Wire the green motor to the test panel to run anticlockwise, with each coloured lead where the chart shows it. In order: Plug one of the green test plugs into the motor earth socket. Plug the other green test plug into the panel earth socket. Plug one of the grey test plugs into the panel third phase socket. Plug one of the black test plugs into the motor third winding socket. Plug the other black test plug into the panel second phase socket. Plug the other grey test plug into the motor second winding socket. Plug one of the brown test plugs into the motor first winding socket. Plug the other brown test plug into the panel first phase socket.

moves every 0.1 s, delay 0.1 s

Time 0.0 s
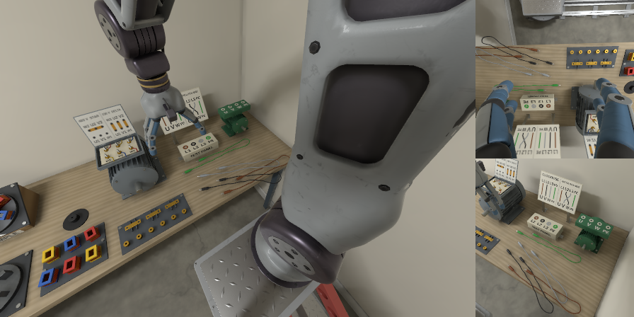C551 R451578336500600501416500446126t518426647i518574647m482574647r482426647e512465283

hold
R500500500500507500500t500504500i500496500m500496500r500504500
R500500500500518500500t500507500i500493500m500493500r500507500
R500500500500533500500t500510500i500491500m500491500r500509500
R500500500500546500500t500510500i500490500m500490500r500510500
R500500500500555500500t500508500i500490500m500490500r500510500
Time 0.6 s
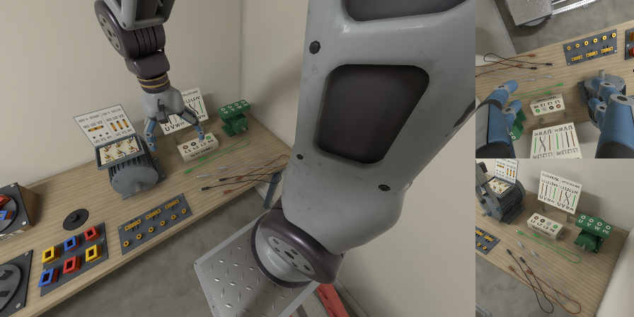C551 R451578336500600501403500476113t518435647i518565647m482565647r482435647e512465283

R500500500500558500500t500506500i500489500m500489500r500511500
R500500500500558500500t500505500i500489500m500489500r500511500
R500500500500558500500t500506500i500489500m500489500r500511500
R500500500500558500500t500507500i500489500m500489500r500511500
R500500500500558500500t500508500i500489500m500489500r500511500
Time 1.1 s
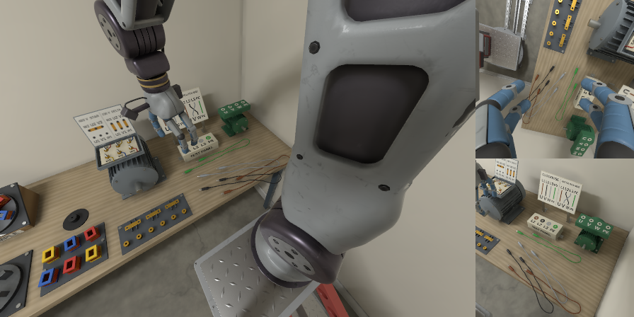C551 R451578336500600501428499570086t518446647i518548647m482548647r482452647e512465283

R500500500500558500500t500508500i500489500m500489500r500511500
R500500500500558500500t500508500i500489500m500489500r500511500
R500500500500558500500t500508500i500489500m500489500r500511500
R500500500500558500500t500508500i500488500m500488500r500512500
R500500500500558500500t500509500i500488500m500488500r500512500
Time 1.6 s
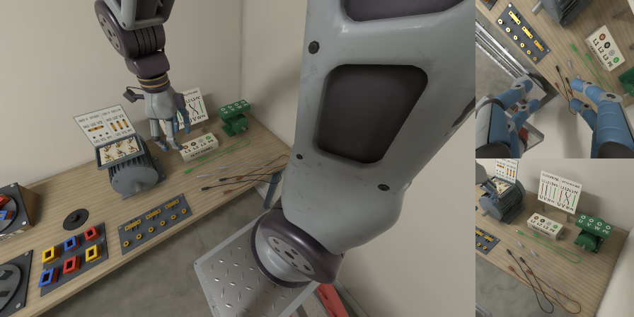C551 R451578336500600500522500598056t518459647i518532647m482532647r482468647e512465283

R500500500500558500500t500510499i500494499m500494499r500506499
R500500500500558500500t500511500i500494500m500494500r500506500
R500500500500558500500t500511500i500496500m500496500r500504500
R500500500500553500500i500499500m500499500r500501500
R500500500500546500500t500510497i500484495m500484495r500516495
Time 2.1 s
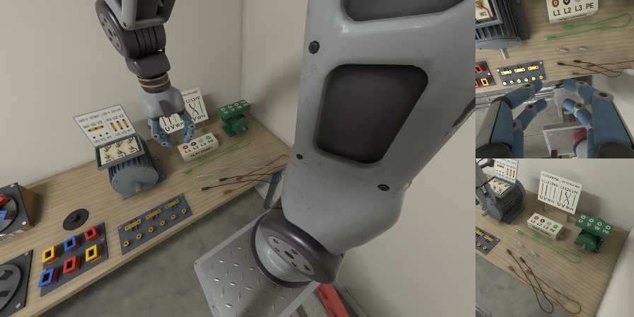C551 R451578336499600500595501532029t518475647i518521647m482521647r482479647e512465283

R502500506501535500500t500502500i500499500m500499500r500501500
R505500515501523500500t500501500i500499500m500499500r500501500
R508501524500516500500t500500501i500506502m500506502r500494502
R509503529500516501500
R510505530501519501500
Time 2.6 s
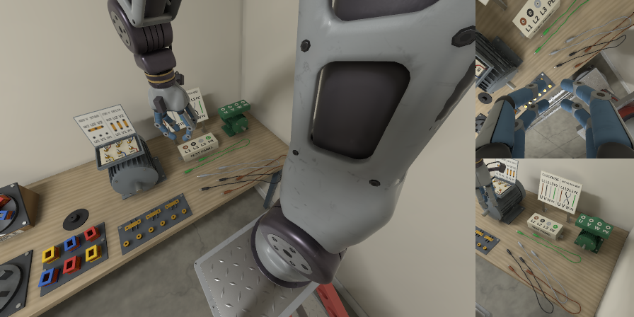C551 R454578343499600501599501483021t518480646i518518646m482518646r482482646e511465285

R509506528501520500500
R508507524500519500500
R506510520500519500500
R505510516500517500500
R503511511500514499500
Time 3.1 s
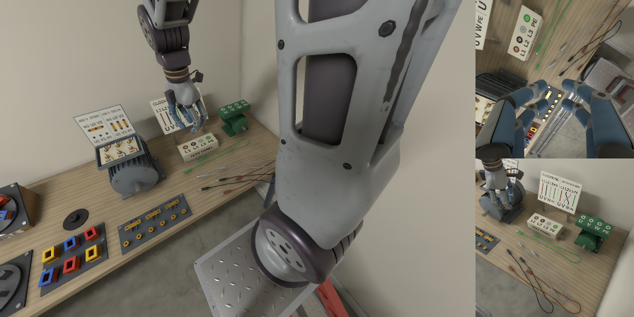C551 R458582355498600501587502451022t518481646i518519647m482519647r482481647e508467292

R502510506499510499500
R501509503499507499500
R501506501499504499500
R500502500
hold
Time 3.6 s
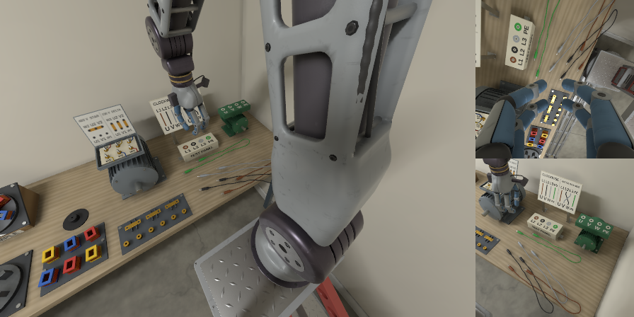C551 R459586358500600500579500439022t518481646i518519647m482519647r482481647e506468297

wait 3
R501500500
R502500501 B500501500
R502500502 B500502500
R502500502 B500503500
R503500502 B500504500
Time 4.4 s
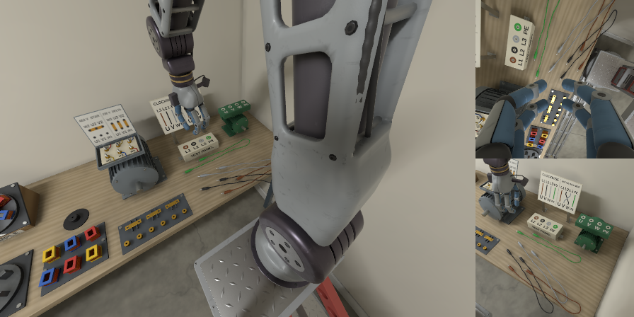C551 R459586358500600500579500439022t518481646i518519647m482519647r482481647e506468297

R504500502 B500505500
R504500502 B500505500
R505500503 B500506500
R505500504 B500506500
R506500504 B500507500
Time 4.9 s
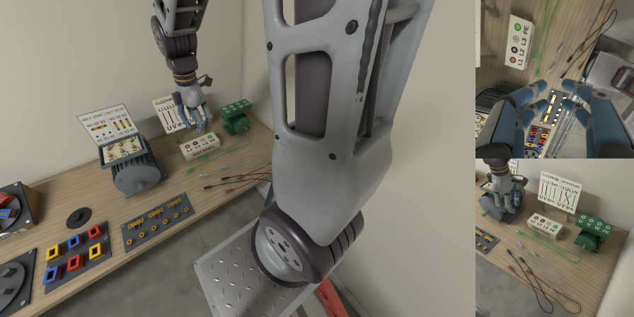C551 R462586360500600500579500439022t518481646i518519647m482519647r482481647e507468298

R507500504 B500507500
R507500504 B500508500
R507500505 B500509501
R508500506 B500510501
R508500506 B500510500
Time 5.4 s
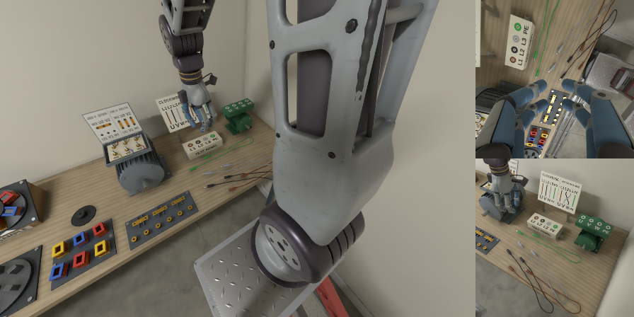C551 R465586362500600500579500439022t518481646i518519647m482519647r482481647e508468298

R509500506 B500511500
R510500506 B500511500
R510500506 B500512500
R511500507 B500512500
R510500507 B500513500
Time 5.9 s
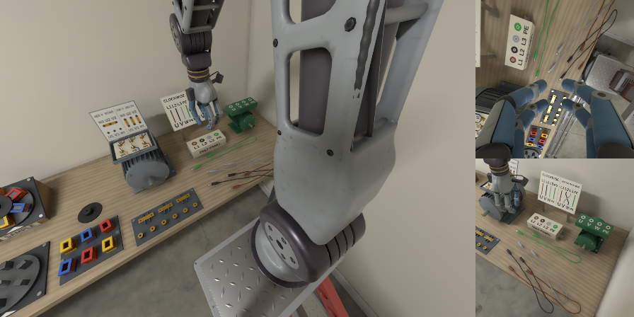C551 R470586365500600500579500439022t518481646i518519647m482519647r482481647e509468299

R511500508 B500514501
R512500508 B500514500
R512500508 B500514500
R513500509 B500515500
R513500509 B500516501
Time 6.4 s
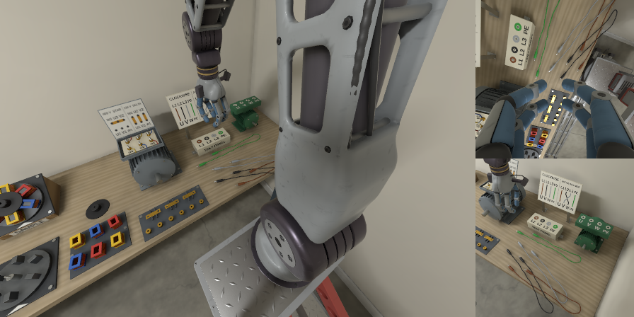C551 R476586369500600500579500439022t518481646i518519647m482519647r482481647e511468301

R513500509 B500516501
R513500509 B500516500
R513500509 B500516500
R514500509 B500517500
R514500510 B500517500
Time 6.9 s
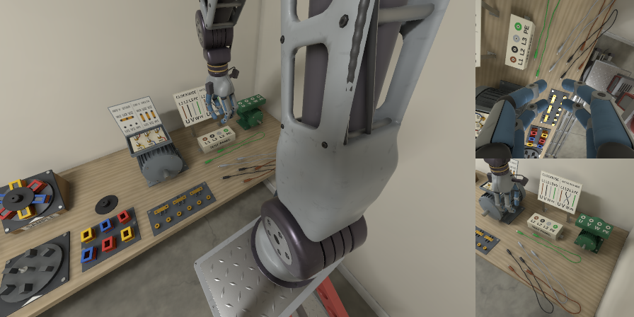C551 R483586374500600500579500439022t518481646i518519647m482519647r482481647e513469303

R515500510 B500517500
R515500510 B500517501
R515500509 B500518501
R515500510 B500518500
R516500510 B500519500
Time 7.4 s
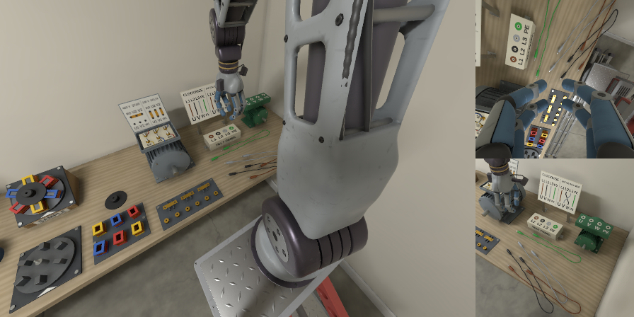C551 R491586379500600500579500439022t518481646i518519647m482519647r482481647e515469305

R516500511 B500518500
R515500510 B501519501
R515500511 B501518500
R515500510 B500519500
R517500510 B499519500
